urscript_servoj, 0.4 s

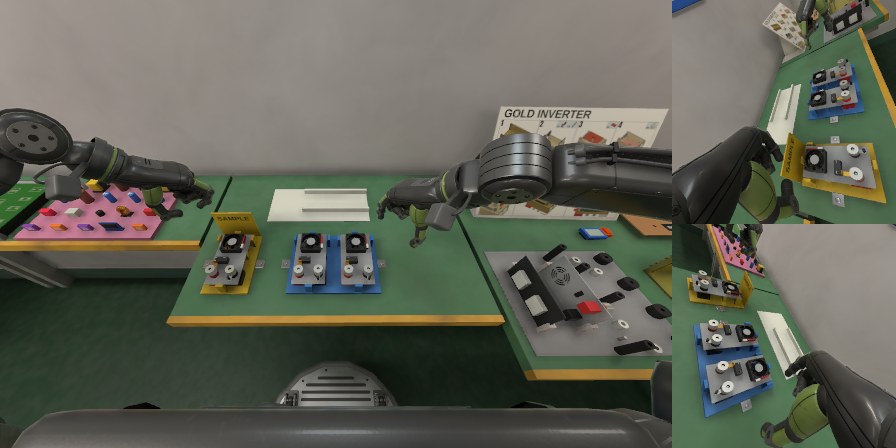R joints 111 59 -103 134 78 -56 41, 385 -126 141, 0 0 -100, 77 64 1, 49, tips 18 4 124, 14 93 125, 6 43 74, -10 41 66, -22 39 59. L joints 81 79 -69 110 108 -68 -26, 421 303 148, 0 0 -100, -57 82 0, 15, tips 17 -26 106, 17 -68 108, 6 -44 74, -10 -40 66, -21 -39 60. Torso joints 335. Base. Head 0 50. Camera 98 1 495, 64 0 -77, 0 -100 0
servoj([1.9399, 1.0277, -1.7927, 2.3367, 1.3581, -0.9854, 0.7239]) # right
rq_move(125) # right
set_thumb([0.018, 0.004, 0.124]) # right
set_index([0.014, 0.093, 0.125]) # right
set_middle([0.006, 0.043, 0.074]) # right
set_ring([-0.010, 0.041, 0.066]) # right
set_little([-0.022, 0.039, 0.059]) # right
servoj([1.4115, 1.3847, -1.2043, 1.9267, 1.8872, -1.1896, -0.4459]) # left
rq_move(216) # left
set_thumb([0.017, -0.026, 0.106]) # left
set_index([0.017, -0.068, 0.108]) # left
set_middle([0.006, -0.044, 0.074]) # left
set_ring([-0.010, -0.040, 0.066]) # left
set_little([-0.021, -0.039, 0.060]) # left
set_torso([0.335])
set_base([0.000, 0.000, 0.0000])
set_head([-0.0016, 0.8724])

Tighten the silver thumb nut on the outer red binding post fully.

rq_move(64) # right
set_thumb([0.015, -0.013, 0.123]) # right
set_index([0.015, 0.105, 0.124]) # right
set_middle([0.007, 0.043, 0.073]) # right
set_ring([-0.010, 0.041, 0.065]) # right
set_little([-0.021, 0.039, 0.058]) # right
rq_move(215) # left
set_little([-0.021, -0.039, 0.059]) # left
set_base([0.000, 0.000, -0.0002])
